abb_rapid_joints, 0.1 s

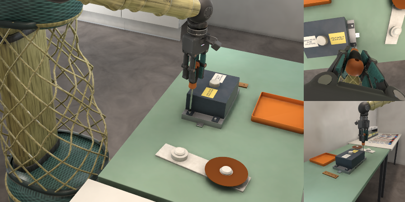R joints 97 40 67 103 -89 -71 -95, 736 -152 1010, 0 0 -100, -40 -92 0, 30. Torso joints 812. Camera 1088 -1362 1701, -32 78 -54, 92 40 3
MoveAbsJ [97.5,40.3,66.5,103.3,-88.8,-70.6,-94.7], vmax, fine, tool0;
g_MoveTo 30.3;
Set_torso [812.1];

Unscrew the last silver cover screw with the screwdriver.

MoveAbsJ [97.5,40.4,66.5,103.3,-88.7,-70.5,-120.8], vmax, fine, tool0;
g_MoveTo 21.2;
Set_torso [810.1];
